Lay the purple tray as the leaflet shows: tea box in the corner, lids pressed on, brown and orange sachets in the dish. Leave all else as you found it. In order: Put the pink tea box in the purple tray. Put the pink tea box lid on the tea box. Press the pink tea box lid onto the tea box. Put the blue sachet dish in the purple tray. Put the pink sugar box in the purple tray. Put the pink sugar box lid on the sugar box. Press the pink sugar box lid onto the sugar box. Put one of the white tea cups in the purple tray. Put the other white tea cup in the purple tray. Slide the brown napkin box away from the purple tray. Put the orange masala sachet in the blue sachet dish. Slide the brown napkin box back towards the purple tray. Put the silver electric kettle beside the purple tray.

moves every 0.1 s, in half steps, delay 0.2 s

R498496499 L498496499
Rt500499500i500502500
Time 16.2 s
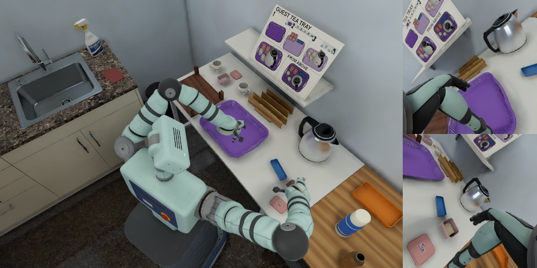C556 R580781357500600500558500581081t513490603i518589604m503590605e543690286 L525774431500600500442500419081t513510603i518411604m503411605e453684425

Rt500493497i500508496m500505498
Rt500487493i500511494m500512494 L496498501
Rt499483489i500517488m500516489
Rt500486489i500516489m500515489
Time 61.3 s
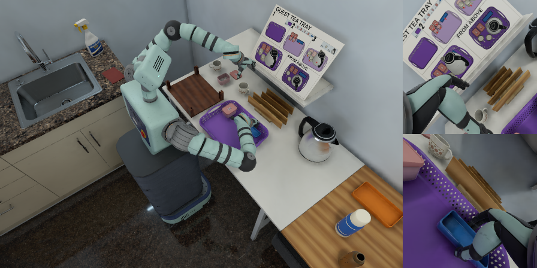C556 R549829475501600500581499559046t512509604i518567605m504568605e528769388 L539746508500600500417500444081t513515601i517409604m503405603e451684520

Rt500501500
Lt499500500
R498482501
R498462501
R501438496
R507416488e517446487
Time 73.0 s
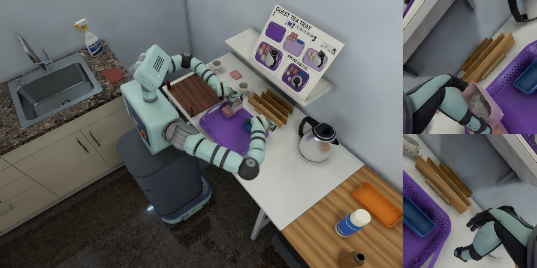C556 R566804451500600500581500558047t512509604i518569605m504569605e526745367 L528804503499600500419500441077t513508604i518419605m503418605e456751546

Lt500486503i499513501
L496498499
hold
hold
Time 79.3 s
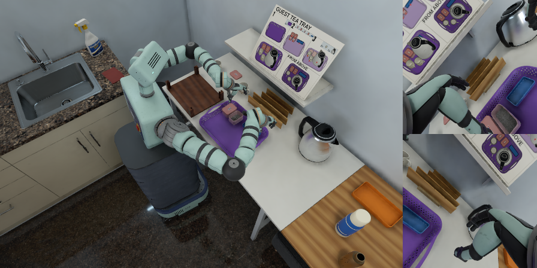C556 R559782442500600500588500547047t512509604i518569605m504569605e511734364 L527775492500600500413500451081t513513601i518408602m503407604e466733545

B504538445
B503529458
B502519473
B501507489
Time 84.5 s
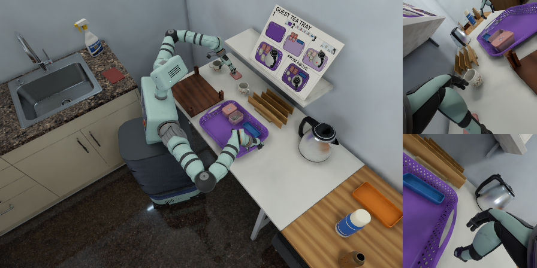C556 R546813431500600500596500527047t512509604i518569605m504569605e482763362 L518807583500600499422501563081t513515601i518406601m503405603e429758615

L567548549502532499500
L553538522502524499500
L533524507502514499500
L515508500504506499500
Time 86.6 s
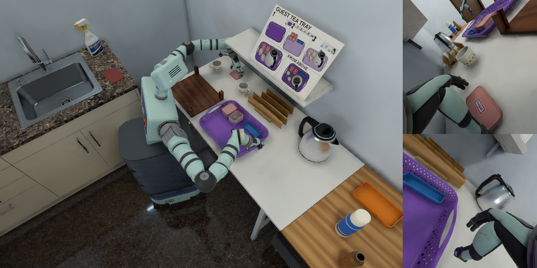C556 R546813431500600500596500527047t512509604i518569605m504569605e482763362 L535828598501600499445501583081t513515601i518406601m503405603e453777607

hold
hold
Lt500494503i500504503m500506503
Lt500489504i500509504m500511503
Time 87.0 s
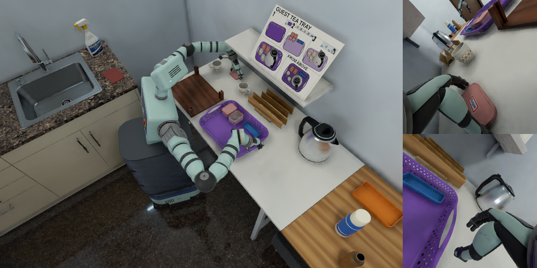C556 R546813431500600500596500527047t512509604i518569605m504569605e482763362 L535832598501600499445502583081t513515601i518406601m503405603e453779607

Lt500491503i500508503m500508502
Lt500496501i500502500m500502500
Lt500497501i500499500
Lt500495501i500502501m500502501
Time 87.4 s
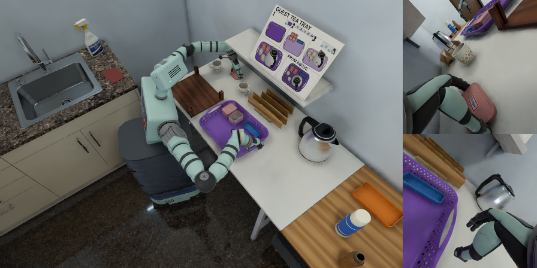C556 R546813431500600500596500527047t512509604i518569605m504569605e482763362 L535832597501600499445502583081t512509603i518413604m503411604e453779607

L498492501t500495502i500504502
L498478501t500494502i500505502m500504502
L498460499i500505502m500504501
L493446498t500493501i500505501m500504500
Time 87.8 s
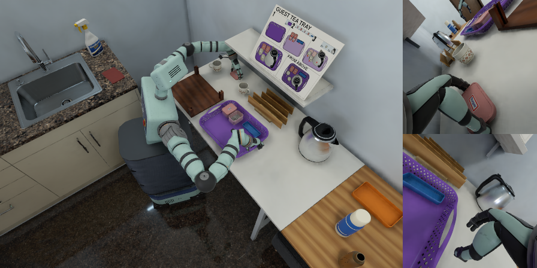C556 R546813431500600500596500527047t512509604i518569605m504569605e482763362 L535831598501600499445501583081t512507604i518412605m503411605e453779607

L483436499500494500500t500493502
L470430497500482500500e458456521
L452422492500472500500e433442528
L435414484498462501500
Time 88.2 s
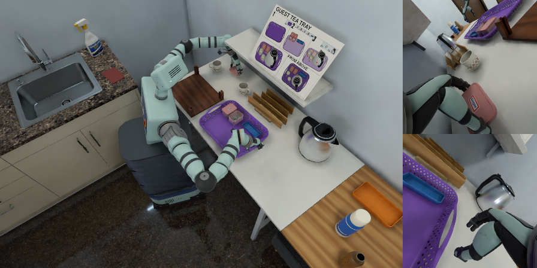C556 R546813431500600500596500527047t512509604i518569605m504569605e482763362 L533820597501600499442501581081t512508604i518414605m503413605e450774609

L430418461498452501500
L438434427498446501500
L455456399498446501500
L470476381498448501500
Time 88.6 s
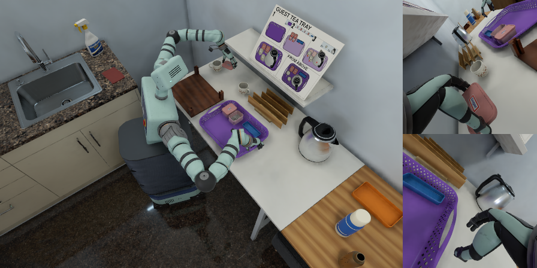C556 R546812431500600500596500527047t512509604i518569605m504569605e482763362 L520803591501600500419501558081t512508604i518413605m503413605e431759615

L481490374498450501500
L488498372498452501500
L495500372498454501500
L501504372496452499500
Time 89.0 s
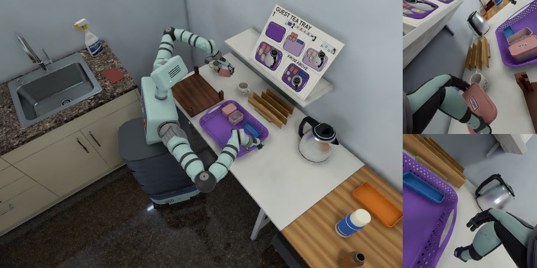C556 R546813431500600500596500527047t512509604i518569605m504569605e482763362 L514799565501600501403501523081t512508604i518413605m503413605e428753614

L507508372496452499500e638484431
L514512374498452501500
L521514377500452500500
L526516377499454498500
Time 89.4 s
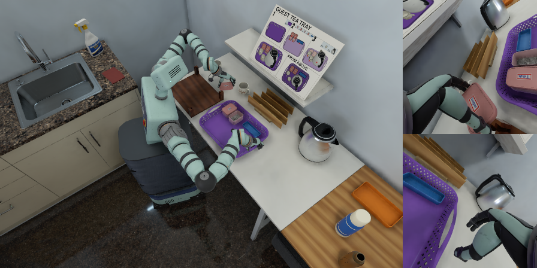C556 R546813431500600500596500527047t512509604i518569605m504569605e482763362 L515801537501600500401501488081t512508604i518413605m503413605e454752604

L527518381498456499500
L525516390498458499500
L520512413499466498500
L510508443498478499500
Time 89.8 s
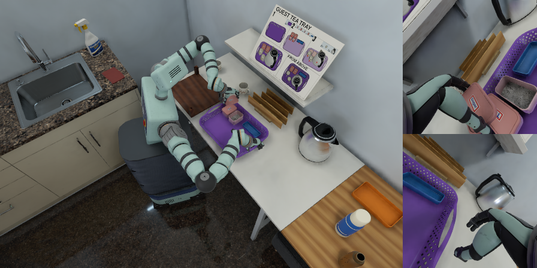C556 R546813431500600500596500527047t512509604i518569605m504569605e482763362 L521805511501600501411501455081t512508604i518413605m503413605e479744574

L504504472498488501500
L500500492498496501500
hold
hold
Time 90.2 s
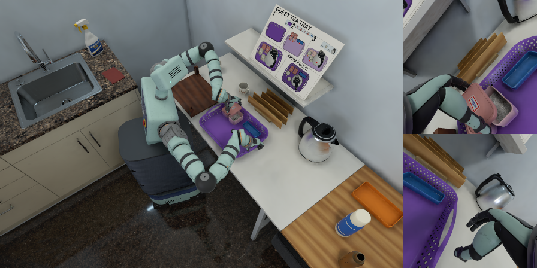C556 R546813431500600500596500527047t512509604i518569605m504569605e482763362 L524807499501600501419501442081t512508604i518413605m503413605e485741555

L498496501
hold
L498496501500498500500
hold
hold
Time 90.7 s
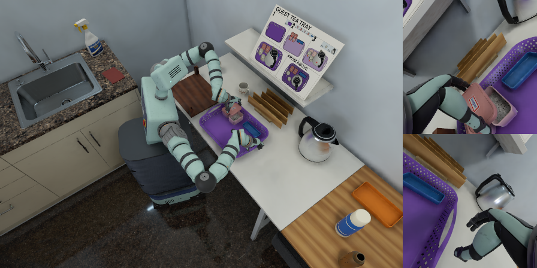C556 R546813431500600500596500527047t512509604i518569605m504569605e482763362 L524807499501600500419501442081t512508604i518413605m503413605e485741555

L504508493508500500500
L511520482515498502500
L514532477517496501500
L515538479517498501500
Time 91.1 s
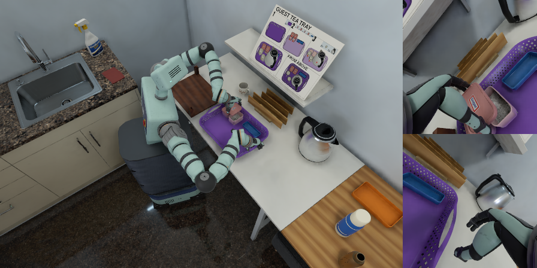C556 R546813431500600500596500527047t512509604i518569605m504569605e482763362 L524808499501600503419502441081t512508604i518413605m503413605e486742552

L507530488e512534465
L499520498502500499500e508526491
L497514505e506520498
L497512505
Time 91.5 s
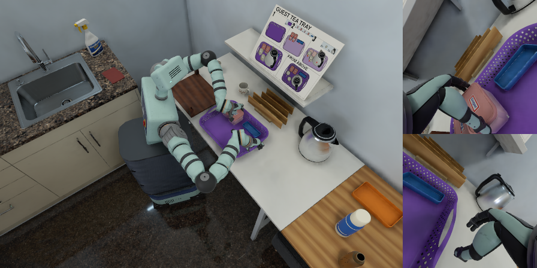C556 R546813430500600500596500527047t512509604i518569605m504569605e482763362 L528816494499599514420508440081t512508604i518413605m503413605e488746541

L497506505500500500500
L498500509
L499500511494500500500
L498502509487500500500
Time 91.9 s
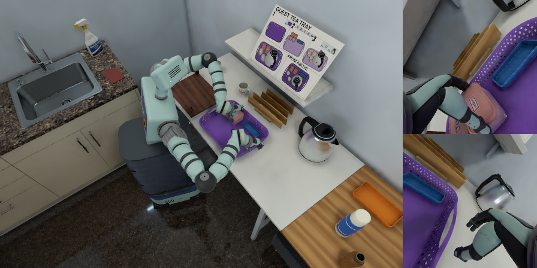C556 R546813431500600500596500527047t512509604i518569605m504569605e482763362 L528819495499599514420508440081t512508604i518413605m503413605e489749541

L498502507483500499500
L498502507485500498500
L497502505491500498500
hold
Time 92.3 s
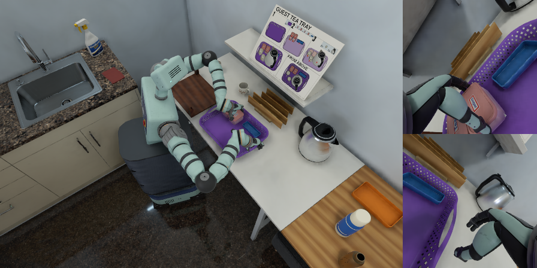C556 R546813431500600500596500527047t512509604i518569605m504569605e482763362 L528820496499600506420503440081t512508604i518413605m503413605e489750547

hold
hold
Lt501493502
L497498503
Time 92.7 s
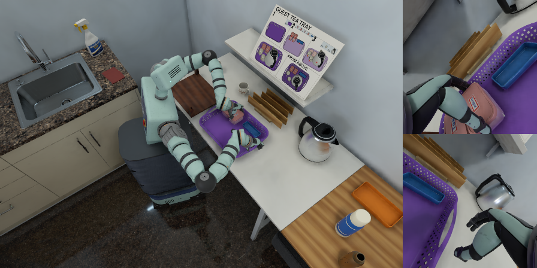C556 R546813431500600500596500527047t512509604i518569605m504569605e482763362 L528820497500600502420501440081t512508604i518413605m503413605e489751549

L497500503
hold
hold
hold
hold
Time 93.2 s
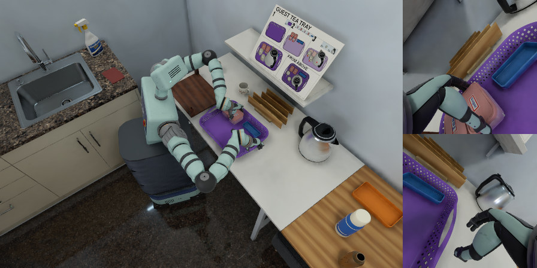C556 R546813431500600500596500527047t512509604i518569605m504569605e482763362 L528820497500600502420501440081t513508604i518413605m503413605e489751549

Li499503501
Lt500497501i500501501m500501500
L497498503500500500500t500501500i501500500m500499500
Li500499500m500499500
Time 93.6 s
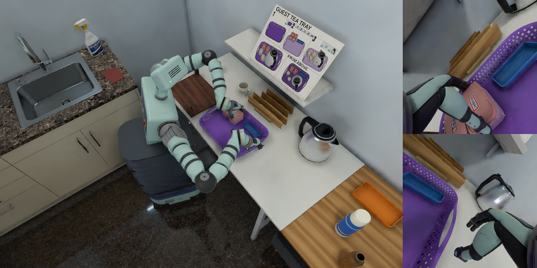C556 R546813431500600500596500527047t512509604i518569605m504569605e482763362 L528820497500600502420501440081t513508604i518413605m503413605e489751549

Lt500502499m500498500
L498498501t500502499i500498499m500497500
Lt500504498i500497499m500496499
Lt500503499
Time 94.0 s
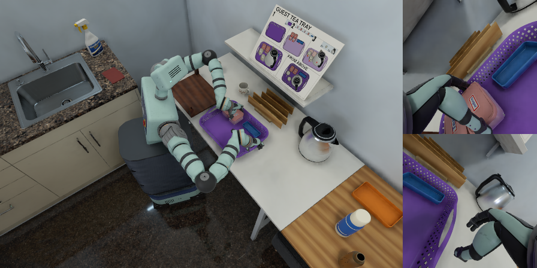C556 R546813431500600500596500527047t512509604i518569605m504569605e482763362 L528820497499600502420501440081t513510603i518411604m503411605e489751550

hold
Li500498499
hold
L496490501m500501500
L497482503498500499500i500499499
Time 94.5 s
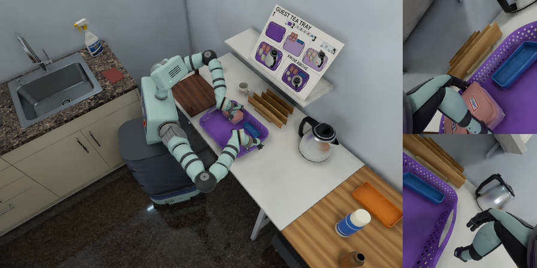C556 R546813431500600500596500527047t512509604i518569605m504569605e482763362 L528820497500600502420501440081t513513602i518409603m503408604e489751549

L497478503
L497478503498500499500
L497482503
hold
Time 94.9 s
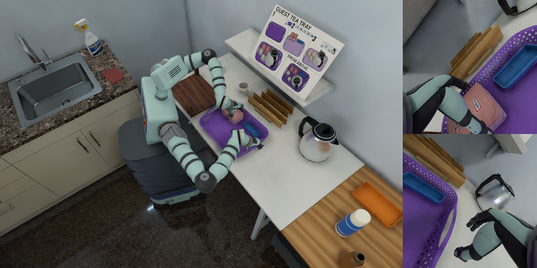C556 R546813431500600500596500527047t512509604i518569605m504569605e482763362 L528818497500600501420501440081t513513602i518412604m503408604e489749550

hold
hold
Lt500499500i500501500
Lt499493502i500507501m500506501
Lt499488502i500511500m500511501
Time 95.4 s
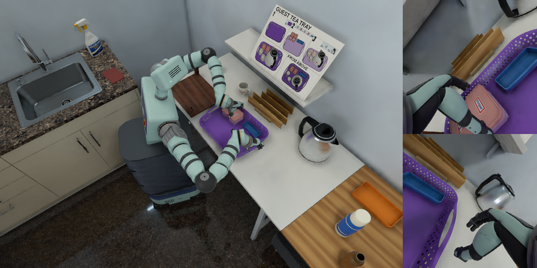C556 R546813431500600500596500527047t512509604i518569605m504569605e482763362 L527816497500600501420501440081t513513602i518412605m503408604e488748551

Lm500510501
Lt500492501
Lt500495500i500500499m500506500
Lt500496500m500505500
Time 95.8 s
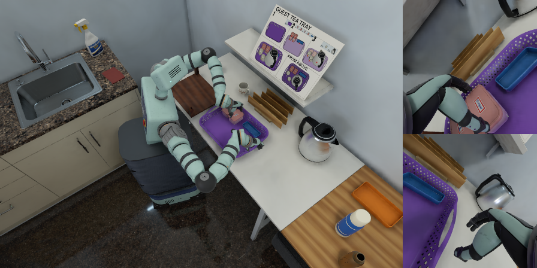C556 R546813431500600500596500527047t512509604i518569605m504569605e482763362 L527816497500600501420501440068t512502604i518424606m503419605e488748551

Lt500494500i500504500m500502500
Lt500499500i500500501m500501500
L498502501498500501500i500499500m500501500
L498510499
L498514499
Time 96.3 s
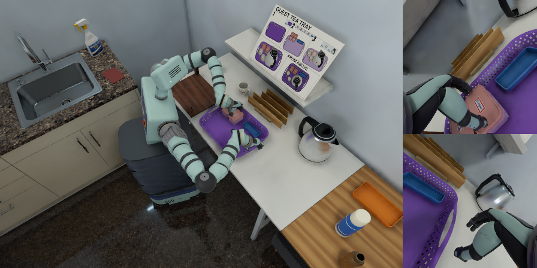C556 R546813431500600500596500527047t512509604i518569605m504569605e482763362 L527816497500600501420501440059t512496605i518426605m504423605e488748551

L498516499
L498518501
L498524501
L498526501t501500500
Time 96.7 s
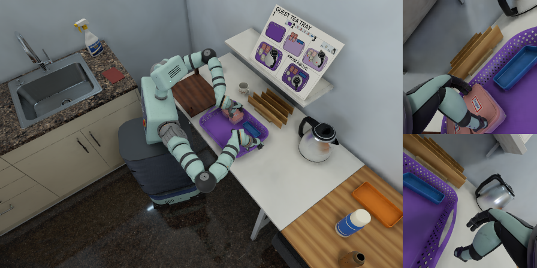C556 R546813431500600500596500527047t512509604i518569605m504569605e482763362 L528818497500600500420500440060t512497604i518424605m503424605e489750551

Li500501500
L496516501m501501501
L496504501m501501502
L496478501i500501501
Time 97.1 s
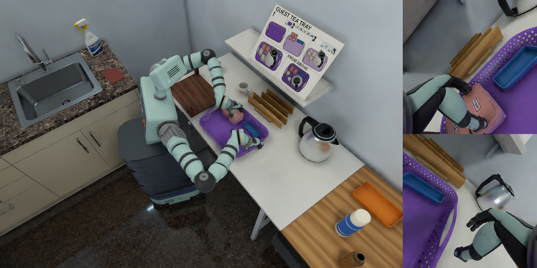C556 R546813431500600500596500527047t512509604i518569605m504569605e482763363 L528819497501600500420501440061t512497604i518424605m503424604e489751551

L496448501t502500501e493476504
L496438499t501500500
L494452502t499500500m500500499
L496474501
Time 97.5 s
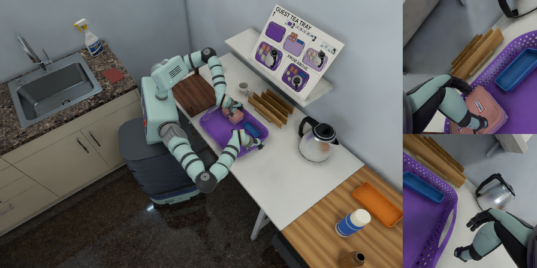C556 R547813431500600500596500527047t512509604i518569605m504569605e482763362 L528814497500600500420500440060t513497605i518425606m504424606e488747551

L498490501t499500500i500500499
hold
hold
Li500499500
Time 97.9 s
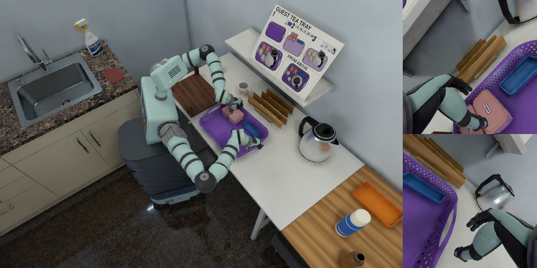C556 R546813431500600500596500527047t512509604i518569605m504569605e482763362 L527808497500600500420500440060t512497605i518425606m504425605e487744552

hold
hold
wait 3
R496490501 L496490501e496488495
R496474501499500498500e500492500 L496476501e486460489
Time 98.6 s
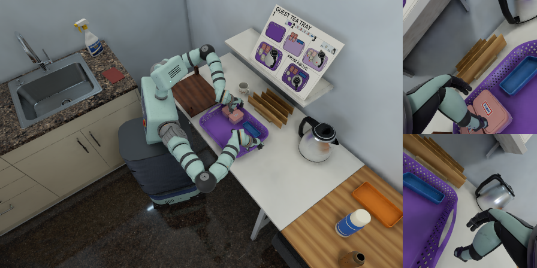C556 R546813431500600500596500527047t512509604i518569605m504569605e482763362 L528808497500600500420500440060t512497605i518424605m504424605e487743552

R496458499e498482501 L494460502499500498500e480440483
R494448500501500498500e496476501 L494448500e476434482
R496448501e499474502 L496446501e478438484
R499450502e502474506 L497450503e481446485
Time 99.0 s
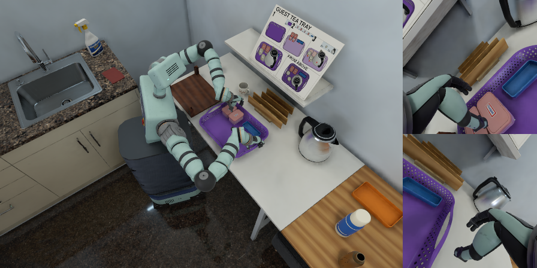C556 R546806431501600500596499527047t512509604i518569605m504569605e481760362 L527801497501600500420501440060t512497605i518424605m504424605e484735550

R499454502e502472506 L499456502e483450486
R499460502e499474504 L499462502e486458488
R498462501e499474504 L499462502e488462489
R498460501e500472506 L498458501e488462489
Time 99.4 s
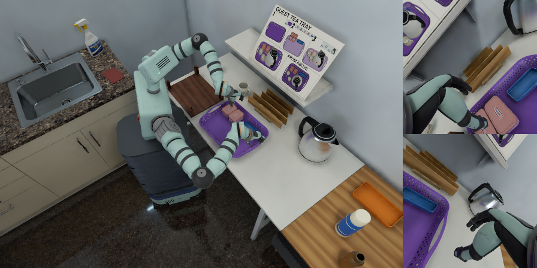C556 R546796431502600500596498527047t512509604i518569605m504569605e480752363 L527791497501600500420500440060t512497605i518424605m504424605e478721546

R498460501e500472506 L498460501e488462489
R497462503e500474506 L499464502e491466490
R499464502e500472508 L499464502e491466490
R501470502499500502500e500472508 L499470502e492466488
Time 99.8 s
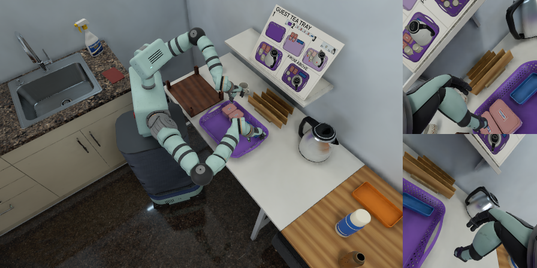C556 R546787431501600500596499527047t512509604i518569605m504569605e479745363 L527782497501600500420500440060t512497605i518424605m504424605e475711544

R499480502e502482506 L499480502e495476491
R498494501 L499494502501500502500e499494496
Le501504498
hold
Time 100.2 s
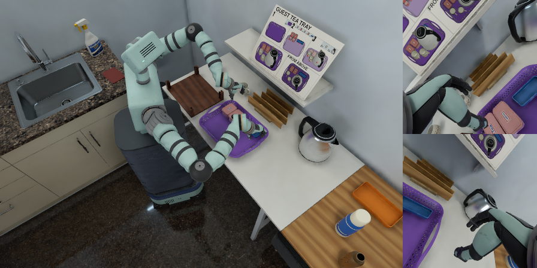C556 R546783431500600500596500527047t512509604i518569605m504569605e479739365 L527777497500600500420500440060t512497605i518424605m504424605e473703542

R499492502
hold
hold
hold
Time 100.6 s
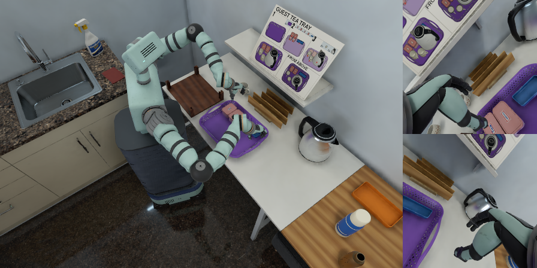C556 R546783431500600500596500527047t512509604i518569605m504569605e479740365 L528778497500600500420500440060t512497605i518424605m504424605e473704542

L496502514498504499500t500506500i500495500m499494500
L495512533498510501500t500511499i500489500m499489500
L496524562500520500500t500511499i500491500m500489500
L493534588500530500500i500495499m500493500
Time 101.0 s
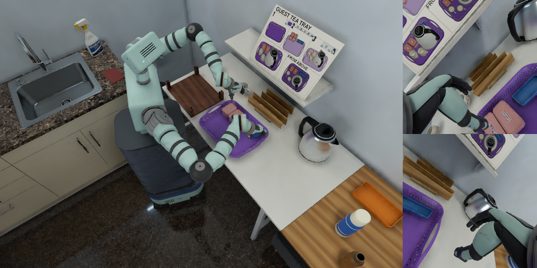C556 R546783430500600500596500527047t512509604i518569605m504569605e479740365 L527779499500600499419500442066t512500605i518421605m504421605e473704544

L492542605500536500500i500498500
L490546612499538498500
R496496501 L490548614499540498500
L490548614500540500500
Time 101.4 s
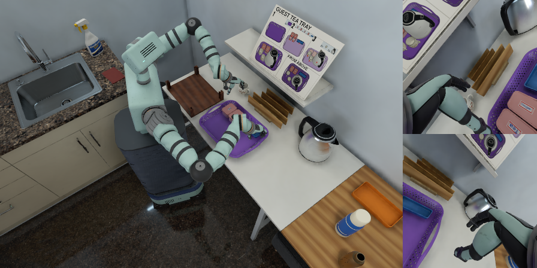C556 R546783431500600500596500527047t512509604i518569605m504569605e479740365 L527788518500600500407500462081t512509604i518413605m503412605e470709564

L489546614500540500500e437538594
L485542615502540499500e431526582
L479534617502542499500e429520569
L475526616500542500500e435506553
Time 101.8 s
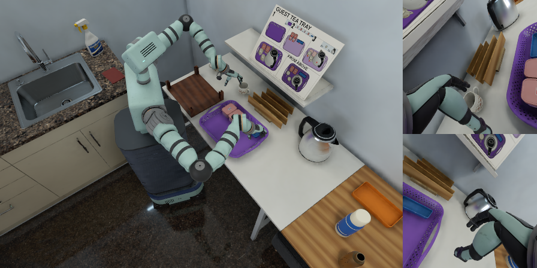C556 R546783431500600500596500527047t512509604i518569605m504569605e479740364 L525799543500600499400500492081t512509604i518412605m503412605e458719588

L470518603500536500500e445492538
Re502502501 L470508588500532500500e460480520
L471504584500530500500e459498523
Re503504503 L469500585499530498500e442534536
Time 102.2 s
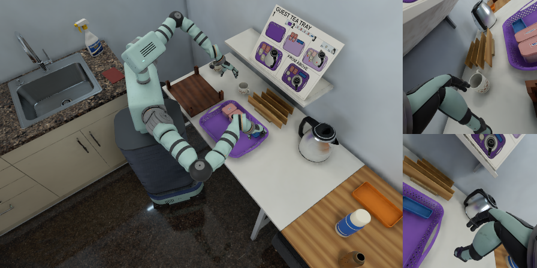C556 R546783431500600500596500527047t512509604i518569605m504569605e479740364 L519805568500600500402500521081t512509604i518412605m503412605e443720601

L464500588500532500500e432556539
L458498596500534500500
L455498606499538498500
L455496606499540498500
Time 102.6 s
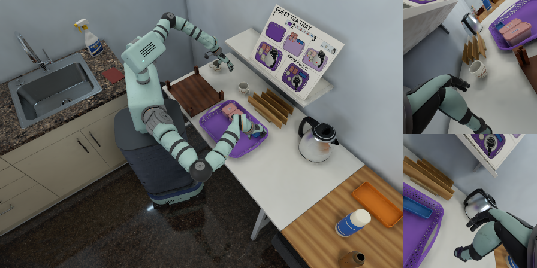C556 R546783431500600500596500527047t512509604i518569605m504569605e479740364 L512805587500600500410500543081t512509604i518412605m503412605e431725608

L459496598499538498500
L469498576502530499500e494538502
L478498551502518499500e501538502
L487498525500510500500
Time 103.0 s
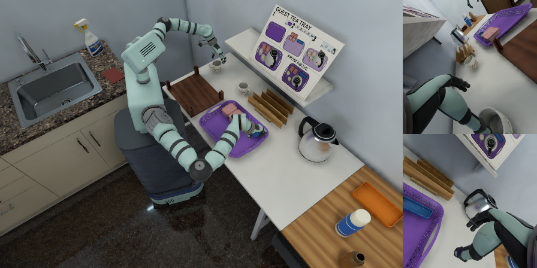C556 R546783431500600500596500527047t512509604i518569605m504569605e479740365 L503805610501600499425501566081t512509604i518412605m503412605e421735612

L494498508
L498496499
hold
hold
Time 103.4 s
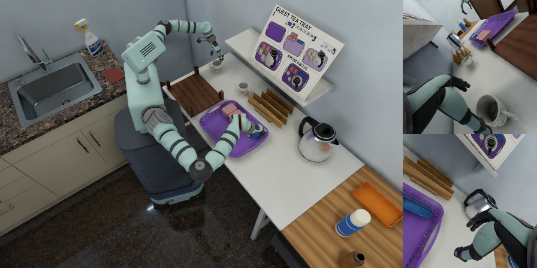C556 R546783431500600500596500527047t512509604i518569605m504569605e479740365 L501806615501600499430502571081t512509604i518412605m503412605e421740612

hold
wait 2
L499496496
hold
L499496498
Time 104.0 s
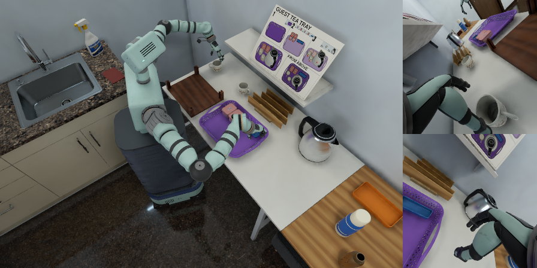C556 R546783431500600500596500527047t512509604i518569605m504569605e479740365 L501805615501600499430501571081t512509604i518412605m503412605e421739612

hold
hold
L498508499
L498520499502500501500
L500536500e509536495
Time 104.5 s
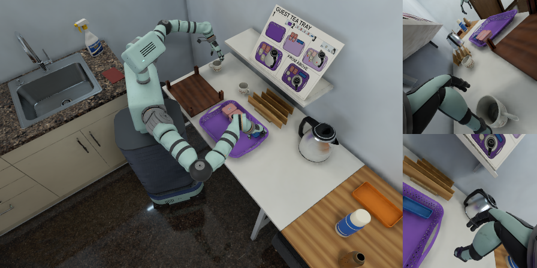C556 R546783431500600500596500527047t512509604i518569605m504569605e479740365 L502806615501600499430501571081t512509604i518412605m503412605e421739612

L500548500e511552495
L499544498e507546494
L498530499e505536494
L498522499
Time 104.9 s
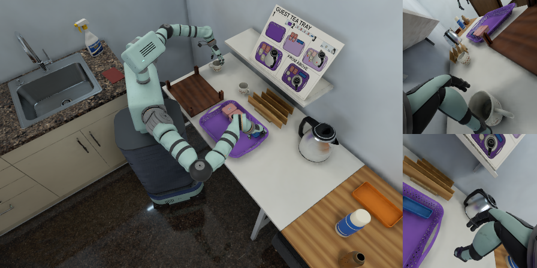C556 R546783431500600500596500527047t512509604i518569605m504569605e479740365 L502815615500600500430500571081t512509604i518412605m503412605e422746611

L498516499
L498508499
hold
hold
